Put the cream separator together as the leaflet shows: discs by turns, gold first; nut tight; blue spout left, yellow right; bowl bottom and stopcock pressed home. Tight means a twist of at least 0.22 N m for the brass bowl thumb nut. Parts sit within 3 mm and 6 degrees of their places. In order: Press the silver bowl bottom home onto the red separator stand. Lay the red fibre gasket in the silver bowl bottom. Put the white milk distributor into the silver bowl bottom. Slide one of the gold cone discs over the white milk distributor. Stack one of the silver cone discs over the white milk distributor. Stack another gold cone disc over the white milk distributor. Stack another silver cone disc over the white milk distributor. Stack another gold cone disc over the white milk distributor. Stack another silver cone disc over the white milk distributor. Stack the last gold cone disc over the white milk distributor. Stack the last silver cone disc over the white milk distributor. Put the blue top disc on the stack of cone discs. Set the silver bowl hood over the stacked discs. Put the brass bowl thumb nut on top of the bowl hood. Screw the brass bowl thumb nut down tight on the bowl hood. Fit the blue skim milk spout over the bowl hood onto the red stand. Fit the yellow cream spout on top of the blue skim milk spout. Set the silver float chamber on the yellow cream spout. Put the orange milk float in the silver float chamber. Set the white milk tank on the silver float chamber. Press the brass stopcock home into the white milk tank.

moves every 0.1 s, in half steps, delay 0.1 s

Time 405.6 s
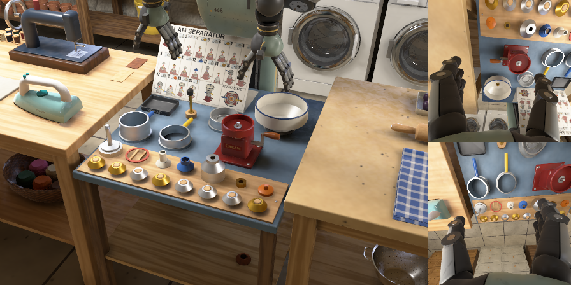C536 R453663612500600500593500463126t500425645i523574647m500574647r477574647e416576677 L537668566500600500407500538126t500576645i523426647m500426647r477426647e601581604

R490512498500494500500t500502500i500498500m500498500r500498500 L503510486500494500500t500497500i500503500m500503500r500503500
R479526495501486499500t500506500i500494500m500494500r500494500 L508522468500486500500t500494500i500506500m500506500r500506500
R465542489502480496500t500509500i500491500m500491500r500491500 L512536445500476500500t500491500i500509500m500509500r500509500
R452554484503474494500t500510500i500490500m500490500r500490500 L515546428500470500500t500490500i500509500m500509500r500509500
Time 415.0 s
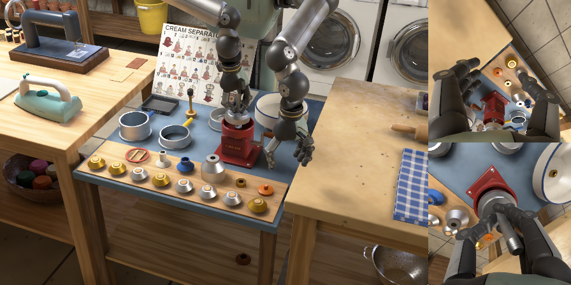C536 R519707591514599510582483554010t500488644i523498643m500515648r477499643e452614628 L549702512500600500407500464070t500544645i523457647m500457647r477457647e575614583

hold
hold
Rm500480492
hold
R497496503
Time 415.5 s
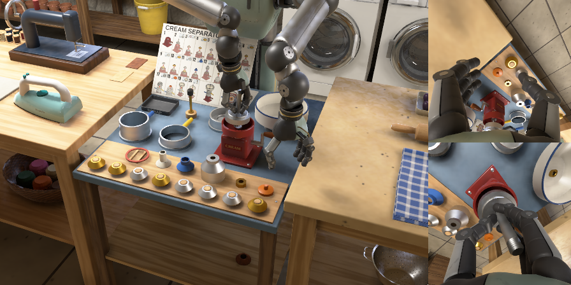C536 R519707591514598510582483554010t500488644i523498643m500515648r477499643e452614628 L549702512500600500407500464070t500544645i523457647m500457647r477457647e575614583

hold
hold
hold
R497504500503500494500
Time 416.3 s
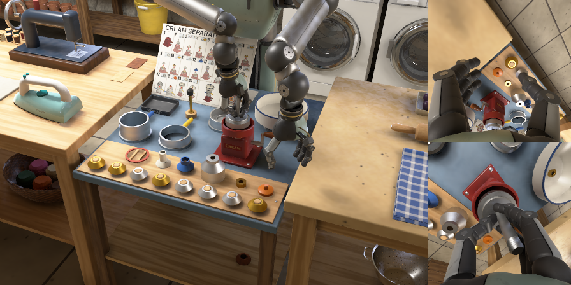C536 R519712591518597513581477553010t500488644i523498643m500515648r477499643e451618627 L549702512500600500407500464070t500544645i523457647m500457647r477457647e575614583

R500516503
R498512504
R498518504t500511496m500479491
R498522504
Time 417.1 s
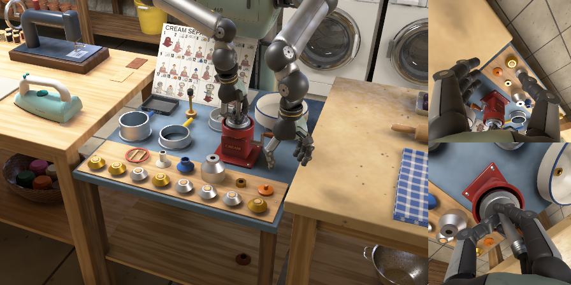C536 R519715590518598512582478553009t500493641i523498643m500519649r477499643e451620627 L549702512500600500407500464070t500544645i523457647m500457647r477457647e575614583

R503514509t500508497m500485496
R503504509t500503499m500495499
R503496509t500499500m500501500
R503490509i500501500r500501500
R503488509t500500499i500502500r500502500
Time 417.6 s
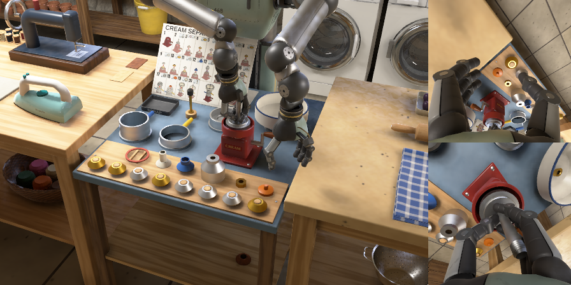C536 R519714590518598513582478553012t500490642i523498643m500520649r477499643e451620627 L549702512500600500407500464070t500544645i523457647m500457647r477457647e575614583

Rt500501499m500501500
Rt500499499i500504501m500504500r500504501
R501494504t500494500i500511502m500505499r500511502
R500478503t500487501i500519503m500505498r500518503
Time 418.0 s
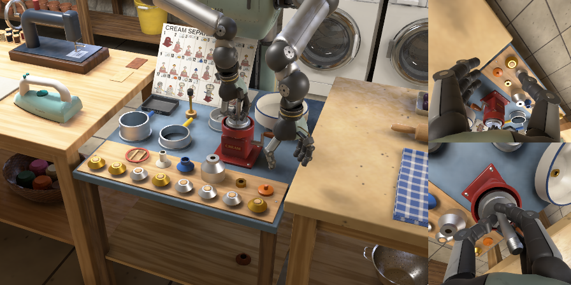C536 R519713591518597513581478553018t500487643i523501643m500522649r477502644e451619627 L549702512500600500407500464070t500544645i523457647m500457647r477457647e575614583

R499456501t500481501i500521502m500506498r500520502
R497432503t500483502i500519502m500507499r500518502
R496414504t500486501i500516501m500509499r500516501
R484412501t500489501i500514501m500510500r500514501
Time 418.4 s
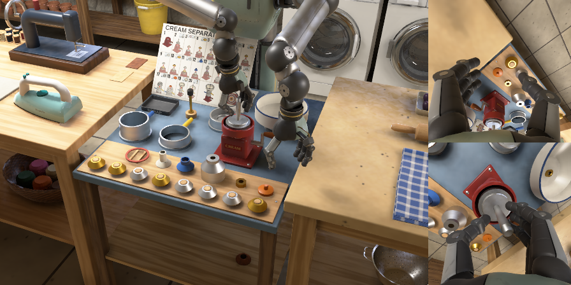C536 R519702591518597513581478554042t500469644i523524646m500529647r477524647e450612629 L549702512500600500407500464070t500544645i523457647m500457647r477457647e575614583

R467424500499500501500t500489500i500513500m500511499r500513500
R435466498497500503500t500488500i500512500m500511500r500512500e467468520
R405502495497500506500t500487500i500512500m500511500r500512500e448486521
R391524495497500506500t500487500i500512500m500511500r500512500
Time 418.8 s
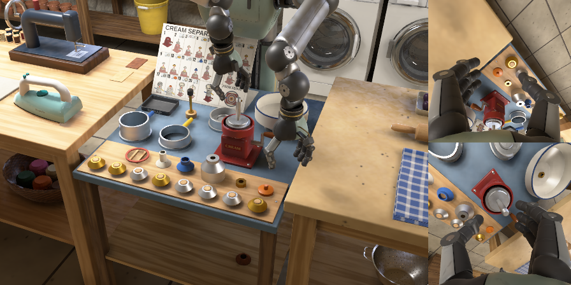C536 R509691590517598511582480554067t500457645i523540647m500542647r477540647e442605634 L549702512500600500407500464070t500544645i523457647m500457647r477457647e575614583

R395532496496500507500t500487500i500512500m500512500r500512500
R398538496496500507500t500488500i500512500m500512500r500512500
R401544496496500507500t500488500i500512500m500512500r500511500
R404550496496500507500t500490500i500509500r500509500
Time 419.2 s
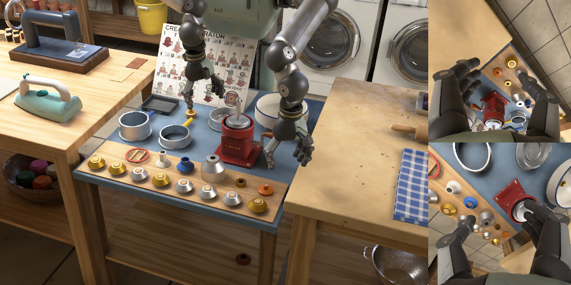C536 R486698588512599508583485554096t500443645i523554647m500556647r477555647e429608638 L549702512500600500407500464070t500544645i523457647m500457647r477457647e575614583

R408556498497500506500t500494499r500506499
R412562497497500506500t500498499e468524510
R414566495496500507500
R415566497494500505500
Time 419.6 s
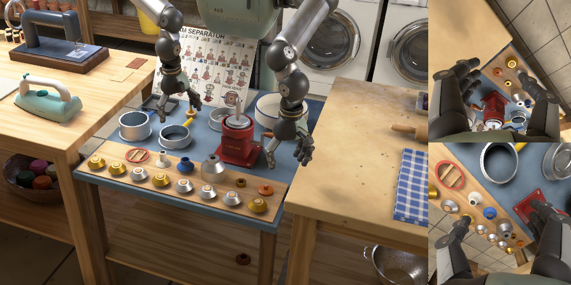C536 R466711587508599506583490555108t500437645i523561647m500562647r477562647e421613641 L549702512500600500407500464070t500544645i523457647m500457647r477457647e575614583

R417566498496500504500
R415568497497500506500
R418566497497500506500
R424564497494500505500
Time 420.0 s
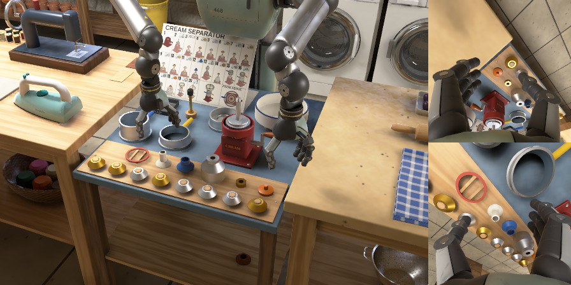C536 R450724585505600504583494555108t500436644i523561647m500562647r477562646e416619643 L549702512500600500407500464070t500544645i523457647m500457647r477457647e575614583

R431558499494500505500
R445546499
R466526499e493532501
R482512501500500503500e499524499
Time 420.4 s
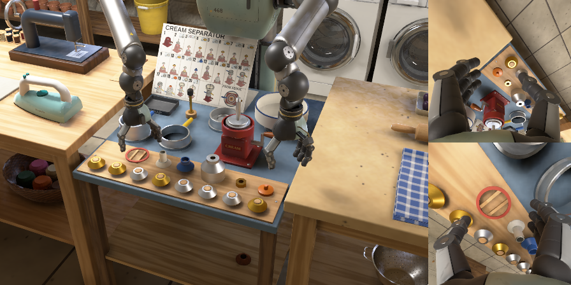C536 R435737584502600501584498555108t500436644i523561647m500562647r477562646e412626645 L548702512500600500407500464070t500544645i523457647m500457647r477457647e575614583

R494504503
hold
hold
hold
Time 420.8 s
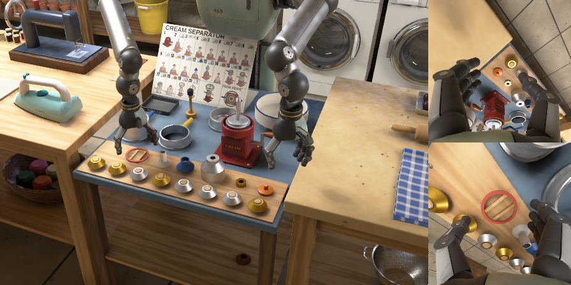C536 R433739584501600501584499555108t500436644i523561647m500562647r477562646e411629645 L549702512500600500407500464070t500544645i523457647m500457647r477457647e575614583

hold
R501498501
hold
R501498501
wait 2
R501522504t500504500i500499499m500500499r500498500
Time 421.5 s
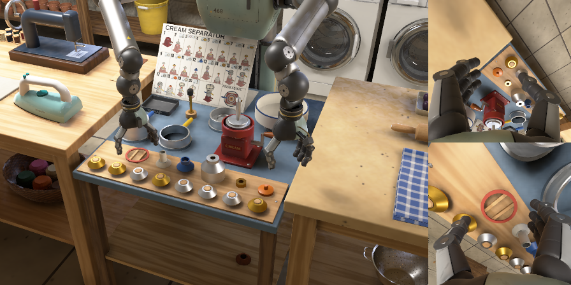C536 R433739584501600501584499555108t500436644i523561647m500562647r477562646e412629645 L549702512500600500407500464070t500544645i523457647m500457647r477457647e575614583

R503544506t500507500i500496499m500496499r500494500
R503546506t500510501i500493500m500493500r500491500
R503532503t500510500i500491500m500491500r500490500
R500518503t500508500i500489500m500489500r500489500
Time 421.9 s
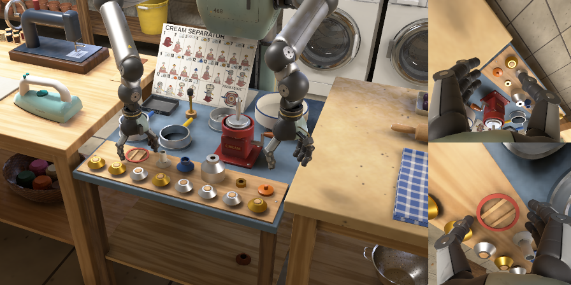C536 R433748584501600501584498555093t500445645i523555646m500556647r477554646e413635643 L549702512500600500407500464070t500544645i523457647m500457647r477457647e575614583

Rt500506500i500489500m500489500r500489500
Rt500505500i500489500m500489500r500489500
Rt500506500i500489500m500489500r500495500
Rt500494500i500495500m500501500r500495500
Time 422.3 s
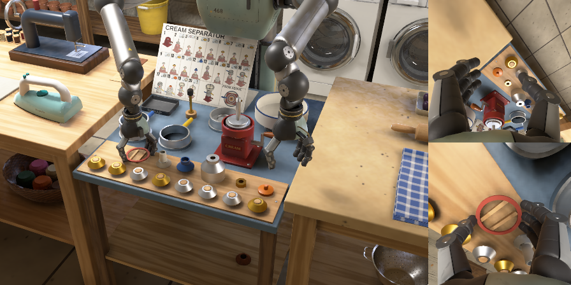C536 R433749584501600501584499555079t500449645i523541646m500546647r477542646e413635643 L549702512500600500407500464070t500544645i523457647m500457647r477457647e575614583

Rt500499500i500500501m500499500r500499500
Rt500504500m500498500r500498500
R501494501t500509500i500496500m500495500r500496500
R503478503
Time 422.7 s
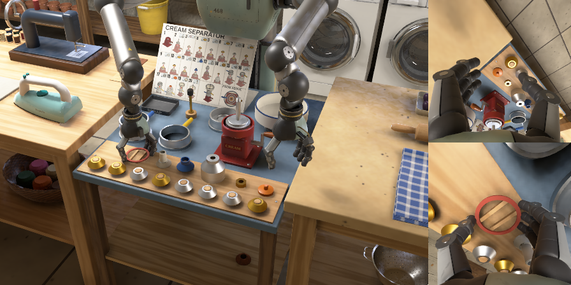C536 R433748584501600501584499555080t500449645i523541647m500546647r477540646e413635643 L549702512500600500407500464070t500544645i523457647m500457647r477457647e575614583

R508458503i500495499m500494500r500495500
R531438504t500507500m500494500
R555424506i500497500r500496500
R568418508
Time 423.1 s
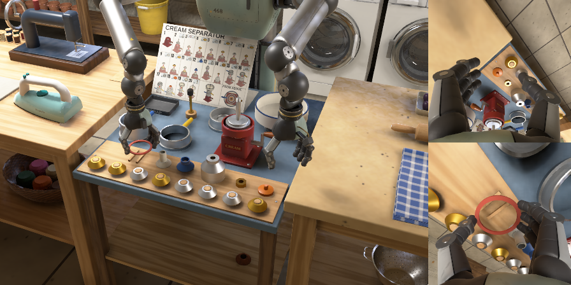C536 R440736585501600501584499555079t500449645i523539647m500545647r477539647e412628644 L548702512500600500407500464070t500544645i523457647m500457647r477457647e575614583

R570418508e522452491
R572418507e527452488
R573418506e532454487
R573418508
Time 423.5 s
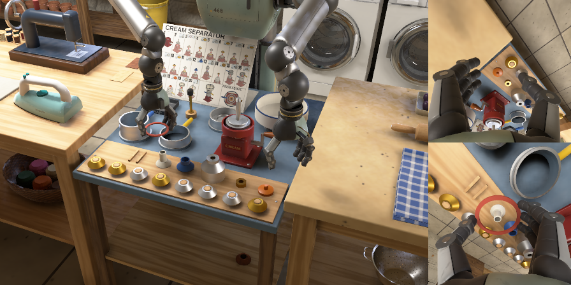C536 R456718586501600500584499555079t500449645i523540647m500545647r477539647e417617643 L549702512500600500407500464070t500544645i523457647m500457647r477457647e575614583

R572418510
R572418507e543442493
R572420507e550436495
R580422507499500499500e558436495
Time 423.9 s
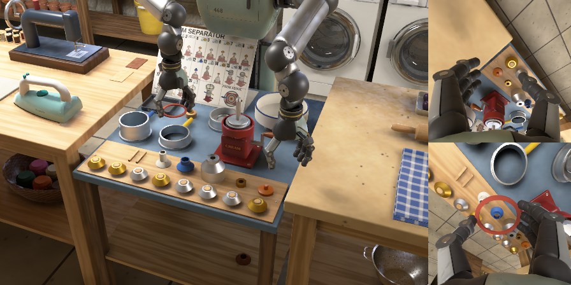C536 R472701587500600501584499555079t500449645i523540647m500545647r477539647e426605641 L549702512500600500407500464070t500544645i523457647m500457647r477457647e575614583

R587430509e562446494
R594444511e567462487
R600460511e569480480
R603480511e570496476
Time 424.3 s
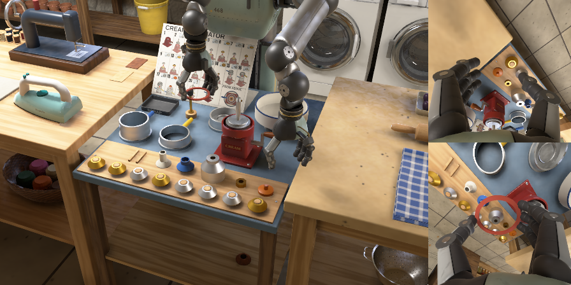C536 R492689589501600500584499555079t500449645i523540647m500545647r477539647e440596639 L549702512500600500407500464070t500544645i523457647m500457647r477457647e575614583

R606494511e576506473
R601508512e575514474
R589518510
R566520510
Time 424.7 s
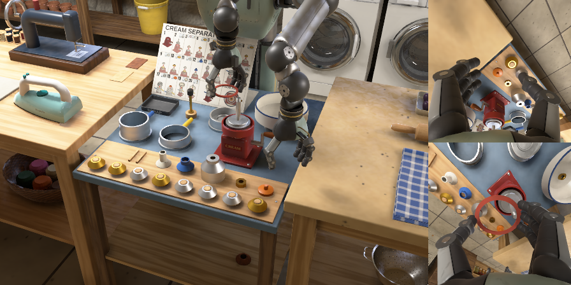C536 R514690591500600501584499555079t500449645i523540647m500545647r477539647e456597634 L549702512500600500407500464070t500544645i523457647m500457647r477457647e575614583

R544516506
R520508504
R504500504
hold
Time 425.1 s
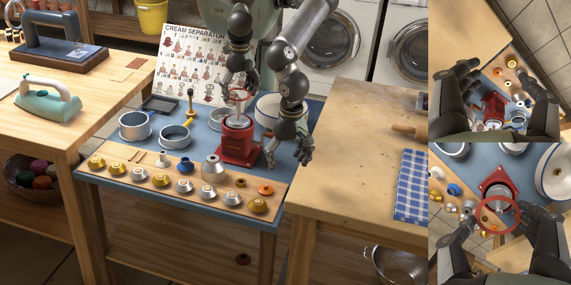C536 R520692592501600501584499555079t500449645i523540647m500545647r477539647e460599632 L549702512500600500407500464070t500544645i523457647m500457647r477457647e575614583

hold
hold
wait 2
R497500503
hold
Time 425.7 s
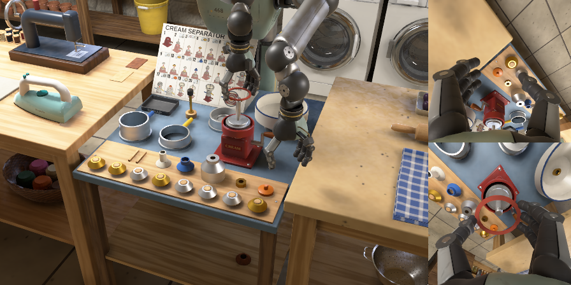C536 R520692592501600501584499555079t500449645i523540647m500545647r477539647e460599632 L549702512500600500407500464070t500544645i523457647m500457647r477457647e575614583

hold
hold
R501518504
R503540506
R500560506
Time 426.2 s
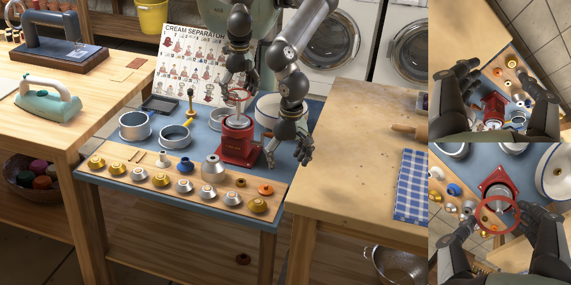C536 R520695592501600501584499555079t500449645i523540647m500545647r477539647e460602631 L549702512500600500407500464070t500544645i523457647m500457647r477457647e575614583

R500570503500500500500
R500574503
R498572504
R498552504e507530490
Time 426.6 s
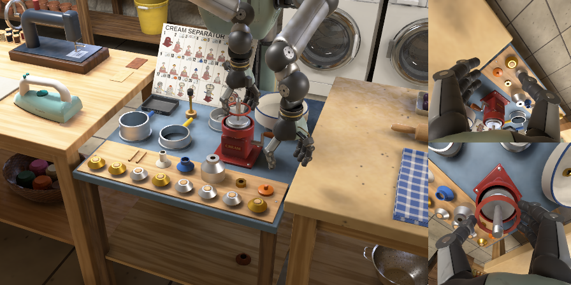C536 R520711592501600501584499555079t500449645i523540647m500545647r477539647e461612628 L549702512500600500407500464070t500544645i523457647m500457647r477457647e575614583

R498534504e509516495
R500514503e504512496
Re500510497
R499500501
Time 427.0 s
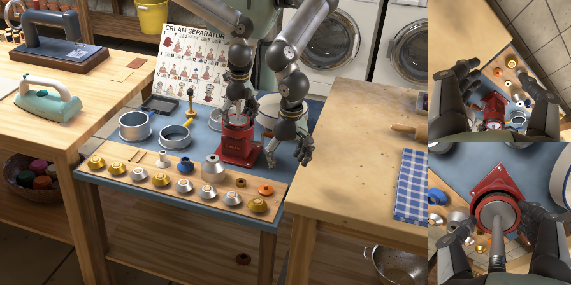C536 R521717592501600501584499555079t500449645i523539647m500545647r477539647e462614627 L549702512500600500407500464070t500544645i523457647m500457647r477457647e575614583

hold
Rt500506501i500498500m500496500r500497500
Rt500502500i500499500m500499500r500499500
R499502501t500499500i500501500m500501500r500501500
hold
Rt500499500i500501500m500501500r500502500
Rt500499500i500502500m500502500
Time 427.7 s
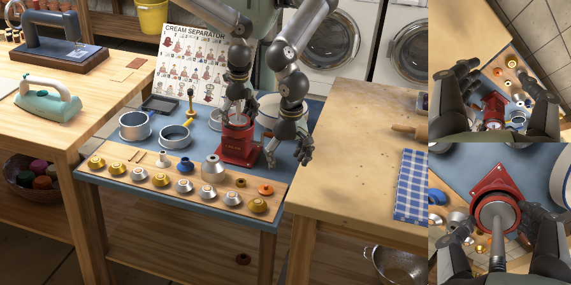C536 R520718592501600501584498555082t500447645i523540647m500546647r477540646e461615627 L549702512500600500407500464070t500544645i523457647m500457647r477457647e575614583

Rt500497500i500504500m500504500r500504500
Rt500494500i500511500m500508500r500511500
Rt500492500i500519500m500512500r500519500
Rt500493500i500521499r500521499
R498496504t500495500i500511499m500504500r500510499
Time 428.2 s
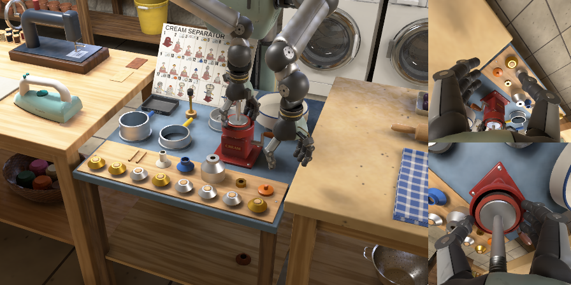C536 R521718592501600501584498555094t500442645i523550647m500553647r477550647e462615627 L549702512500600500407500464070t500544645i523457647m500457647r477457647e575614583

R498480504t500497500i500501500r500501500
R494462505t500499500i500497501r500497501
R467462520500494500500t500501500
R436470537501488499500t500502500i500498500r500498500
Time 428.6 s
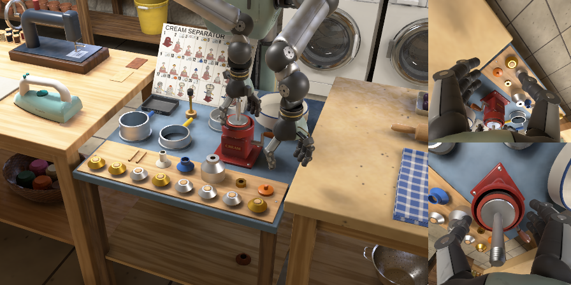C536 R519713593501600501583499555102t500438645i523559647m500558647r477558647e458611628 L549702512500600500407500464070t500544645i523457647m500457647r477457647e575614583

R415484541501484499500t500503500e418474524
R404498538501482499500e418482527
R400508525503480500500e421492527
R402516509503480500500e431500526
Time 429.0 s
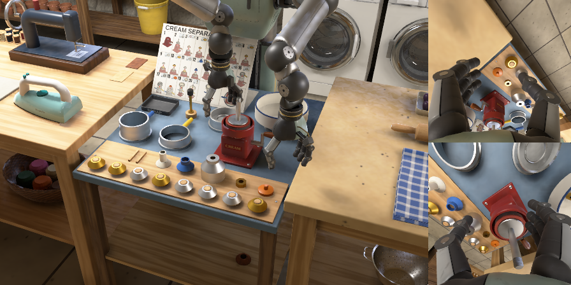C536 R500711600502600502576498565100t500441645i523557647m500558647r477557647e439606634 L548702512500600500407500464070t500544645i523457647m500457647r477457647e575614583

R403526489501478499500e441508522
R406532473501478499500e460516513
R417538457501480499500e476522503
R424544448501480499500e493528493
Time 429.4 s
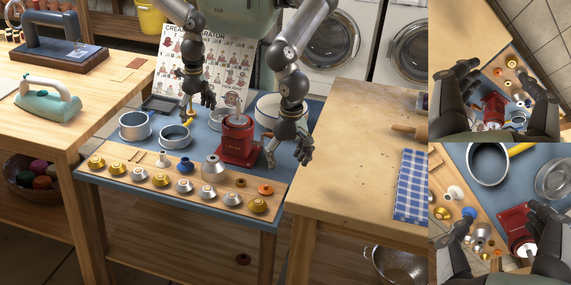C536 R480717596502600503564496577099t500441645i523557647m500558647r477557647e429609638 L549702512500600500407500464070t500544645i523457647m500457647r477457647e575614583

R427546439501480499500
R434544438500482500500
R437544441500484500500e508554482
R444538446500484500500e508562482
